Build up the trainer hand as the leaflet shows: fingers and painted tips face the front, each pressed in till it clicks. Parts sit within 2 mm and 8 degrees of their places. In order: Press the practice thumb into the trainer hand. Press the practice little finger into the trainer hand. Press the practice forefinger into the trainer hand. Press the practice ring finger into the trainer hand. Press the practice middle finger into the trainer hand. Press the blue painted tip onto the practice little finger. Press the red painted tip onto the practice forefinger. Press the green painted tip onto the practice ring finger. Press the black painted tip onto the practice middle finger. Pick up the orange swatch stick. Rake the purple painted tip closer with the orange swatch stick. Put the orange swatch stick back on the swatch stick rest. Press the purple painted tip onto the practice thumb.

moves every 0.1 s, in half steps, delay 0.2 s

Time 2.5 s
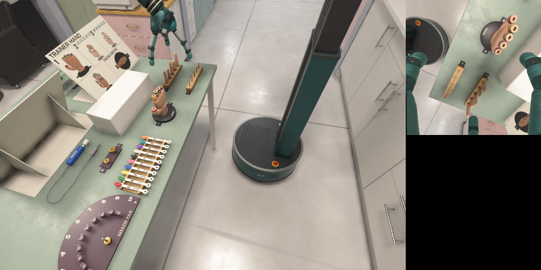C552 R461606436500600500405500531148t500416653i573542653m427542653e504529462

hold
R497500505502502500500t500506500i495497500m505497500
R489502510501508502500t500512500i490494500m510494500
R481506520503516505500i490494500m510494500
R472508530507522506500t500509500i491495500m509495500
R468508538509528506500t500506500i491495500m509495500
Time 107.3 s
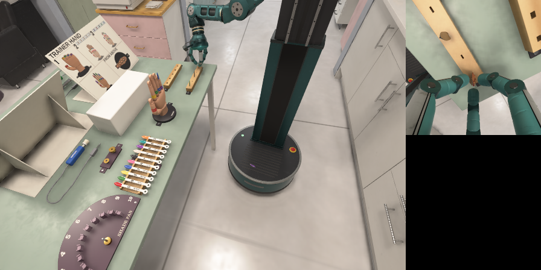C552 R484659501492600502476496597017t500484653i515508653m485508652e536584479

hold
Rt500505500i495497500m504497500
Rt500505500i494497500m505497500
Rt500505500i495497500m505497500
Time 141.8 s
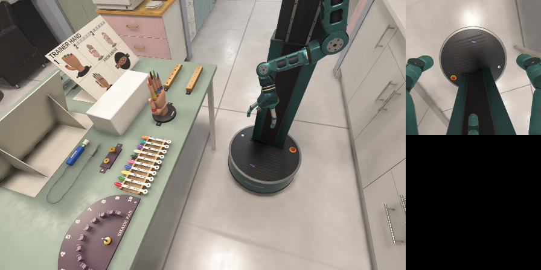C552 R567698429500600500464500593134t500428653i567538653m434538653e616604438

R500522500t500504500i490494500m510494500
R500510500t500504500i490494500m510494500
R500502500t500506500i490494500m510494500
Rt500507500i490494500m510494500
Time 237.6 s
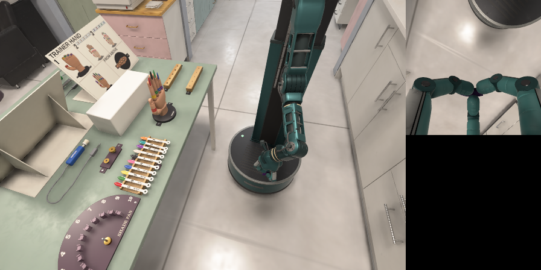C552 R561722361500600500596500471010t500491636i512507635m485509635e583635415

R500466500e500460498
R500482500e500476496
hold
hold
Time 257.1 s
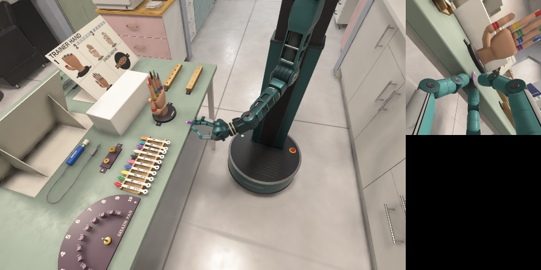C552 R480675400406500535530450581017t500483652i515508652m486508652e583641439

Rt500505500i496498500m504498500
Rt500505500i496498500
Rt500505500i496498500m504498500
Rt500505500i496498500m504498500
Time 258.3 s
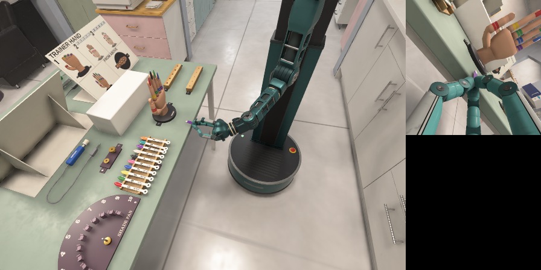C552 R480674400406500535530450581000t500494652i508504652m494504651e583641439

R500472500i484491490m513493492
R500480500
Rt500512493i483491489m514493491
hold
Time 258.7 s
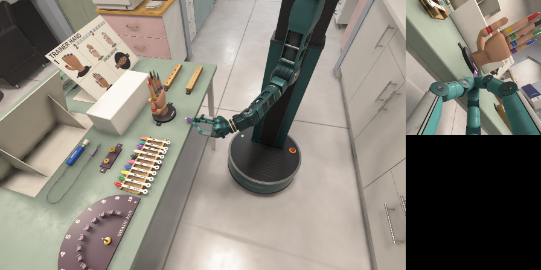C552 R480669400406500534530450581000t500494652i508504652m494504651e584641440

Ri482490488m514493491
Rt500513493i482490488m515492490
R498494500500500498500i481490487m515492490
R494482496502498498500m515492490
R488474494502496494500t500514492i480489486m516492489
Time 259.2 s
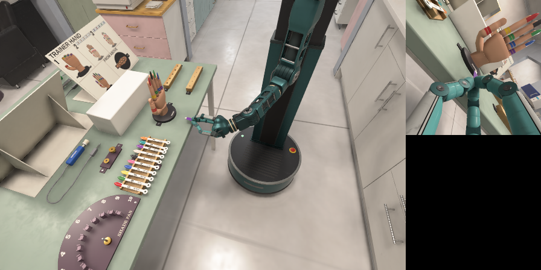C552 R480669400406500535530450581000t500495652i507504652m494503651e584641440

R480468489502494490500i480489486m516492489
R469472487499496486500i480489486m516492489
R457482484495500480500i479489486m517492489
R447494482493504474500t500515491i479489485m517492489
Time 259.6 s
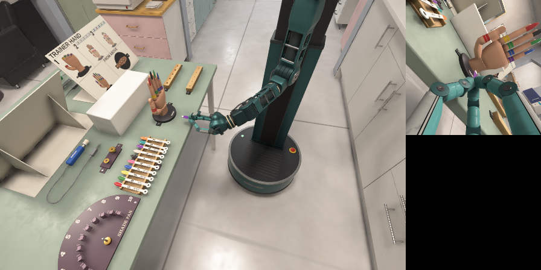C552 R476663398405507532523447582000t500495652i507504652m494503651e583641439

R441504482491506470500i478489485m517492489
R439510482489506466500i478489485m517492489
R443510482489504466500i478489485m517492489
R447506484487504467500i479489485m517492489
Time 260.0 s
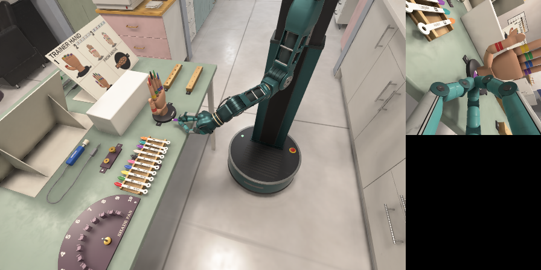C552 R465663395409526534517448584000t500495652i507504652m494503651e574640432

R449504486487506467500i478489485m517492489
R450498488487506465500i478489485m517492489
R454492488485504465500i478489485m517492489
R456484490485502467500i478489485m517492489
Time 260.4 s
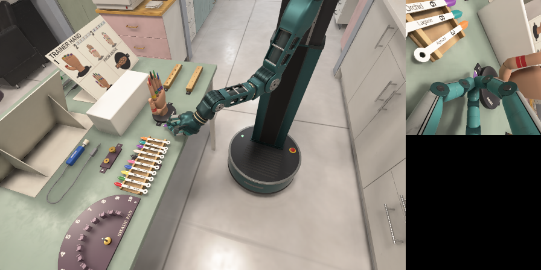C552 R452665391422553533506454589000t500495652i507504652m494503651e554633422

R460476494487502467500i478489485m517493489
R462466496487502467500i478489485m517493489
R466458499485500467500i478489484m517493489
R472450503485498467500i478489484m517493489
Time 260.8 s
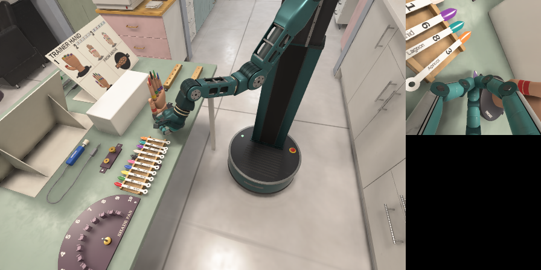C552 R444662390437572529499462592000t500495652i507504652m494503651e541626419

R476442507485498465500i478489484m517493489
R480430511485498465500i478489485m517493489
R485420517487496467500i478489485m517493489
R491414524487494469500i478489485m517493489
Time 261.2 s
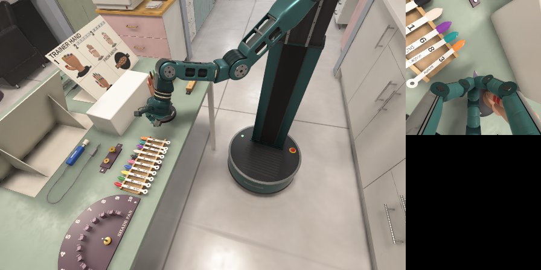C552 R439650390457588519489474596000t500495652i507504652m494503651e525612418

R497412528487494469500i478489485m517493489
R501418528489494474500i478489485m517494489
R503432524493494480500i478489485m517494490
R505454520495496486500i478490485m517494490
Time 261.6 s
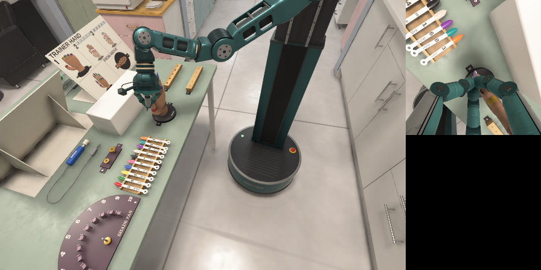C552 R438632395477597509481487597000t500495652i507504652m494503651e511594422

R505474518496498490500i478490485m517494490
R503486518496500490500i478490484m517494489
R503486518496500490500i478490484m517494489
R502492512496500494500i478490484m517494489
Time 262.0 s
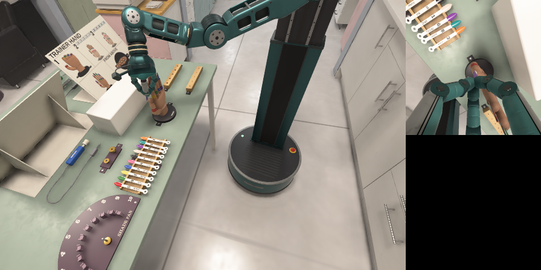C552 R439623400487599504477493597000t500495652i507504652m494503652e505584426

R502510506i478490485m517494490
R500516502i478490485m517494490
Ri478490485m517494490
R500502498i478490485m517495490
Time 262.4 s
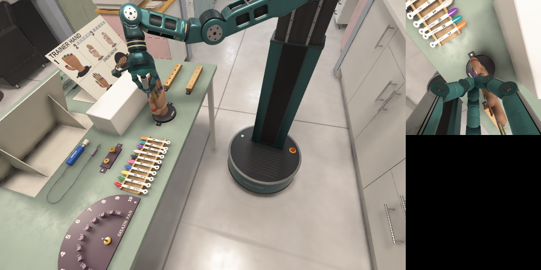C552 R440624402491600502477496597000t500495652i507504652m494503651e504581428

Ri478490484m517495489
Ri477490484m517495489
R506500502i477490485m517495490
R514498507i477490485m517495490
R514502507i477490485m517495490
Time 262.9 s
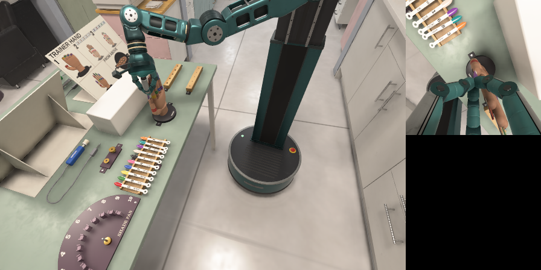C552 R440624402491600502477496597000t500495652i507504652m494503651e504581428

R508510504i477490484m517495490
R500514502i477490484m517495490
R496512502i477490484m517495490
R494512500i477490484m517496490
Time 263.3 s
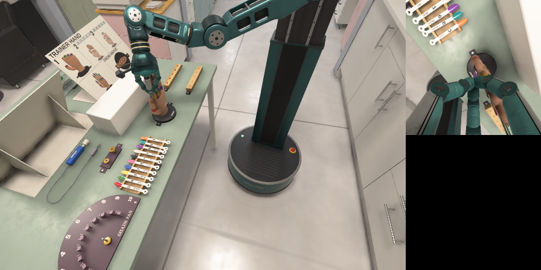C552 R442625403491600502477496597000t500495652i507504652m494503651e505586428

R496512500t501516491i477490484m517496490
R498508500i477490484m517496490
Ri476490483m518496490
Ri476490483m518495490
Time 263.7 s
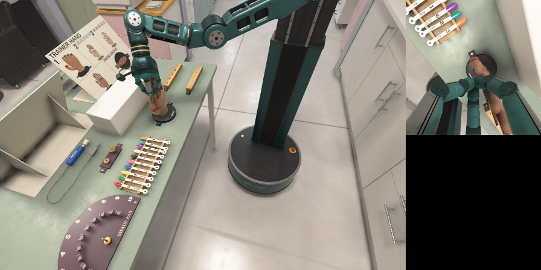C552 R441628403491600502477496597000t500495652i507504652m494504651e505586429

Ri477490484m518496490
Ri476490483m518496490
R498500500i476490483m518495489
R496504502i476490483m518496489
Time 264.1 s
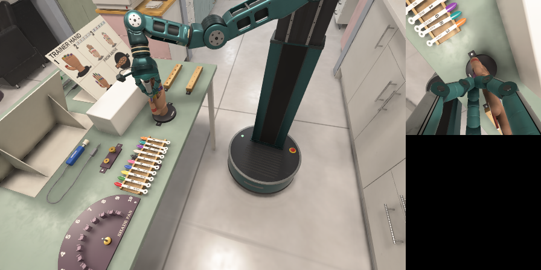C552 R441628403491600502477496597000t500495652i507504652m494504652e505586429

R496506502i476490483m518496490
R498506500i476490483m518496490
R500508500i476490483m518496490
R500510500t501516490i476491484m519489487
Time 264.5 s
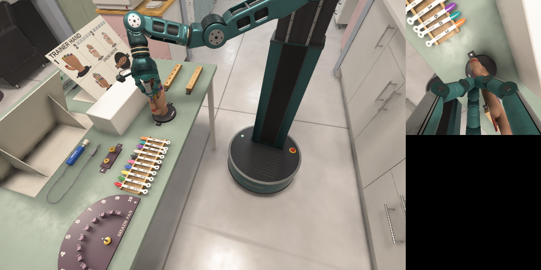C552 R440629403491600502477496597000t500495652i507504652m494504652e505585429

R500510500i476491484
Ri476491484
Ri476491484
Ri476491484
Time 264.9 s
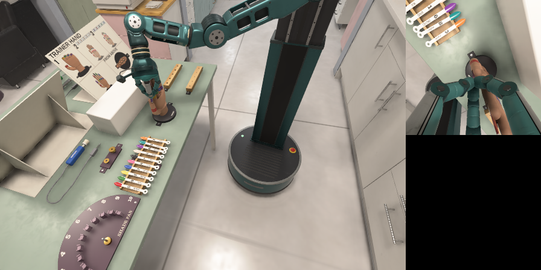C552 R441629403491600502477496597000t500494652i507504652m493504652e505585429

Ri476491484
R500504500i476491484
R500498500i476491484
R500496502i476491484
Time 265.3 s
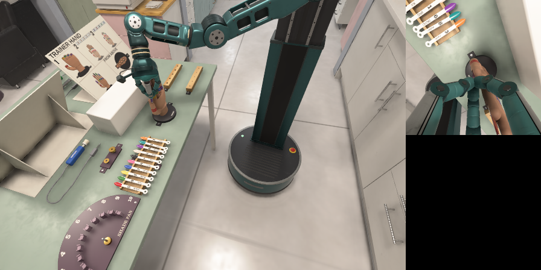C552 R441629403491600502477496597000t500494652i507504652m493504652e505585429

Rt501517490i476491484
R500502500t501517490i476491484
R500504500t501517490i476491484
R500506500t501516490i476491484
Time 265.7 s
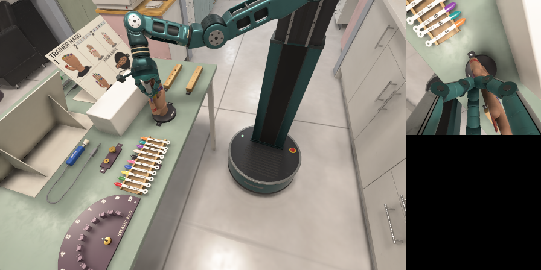C552 R441629403491600502477496597000t500494652i507504652m493504652e505585429

R498508500t501516490i476491484
R498508500t501516490i476491484
Rt501517490i476491484
R500508500t501517490i476491484
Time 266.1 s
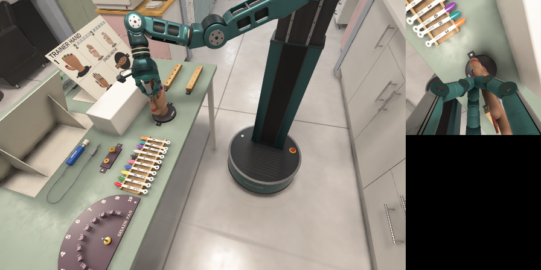C552 R441629403491600502477496597000t500494652i507504652m494504652e505585429

Rt501517490i476492484
Rt501516490i476492484
R498504500t501516490i476492484
R498498500t501516490i476492484
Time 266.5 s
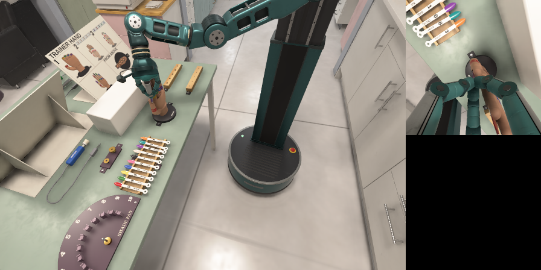C552 R441629403491600502477496597000t500494652i507504652m493504652e505586429

R500496500t501517490i476492484
R500494500t501517490i476492484
Rt501516490i476492484m518490487
R500496502t501516490i476492484
